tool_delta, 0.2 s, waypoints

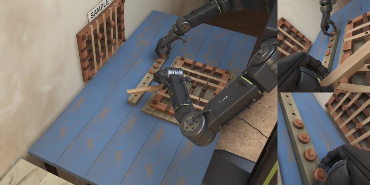R 148 1059 1355, 0 100 0, -99 0 -14, 24, tips 13 20 105, 20 56 105, 5 57 105, -8 34 49, -18 34 44. L 123 995 1043, -6 99 11, 27 12 -95, 13, tips 13 -24 105, 20 -49 105, 6 -50 105, -9 -37 47, -18 -35 42. Base. Camera 1102, 1 71 71, 100 -1 0

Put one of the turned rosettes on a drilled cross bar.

R502499478500500500485t501509498i499494498m500495498r500500500l500500500 L560499499505503524487t502483494i498511496m499508496r500500500l500500500 B500500500
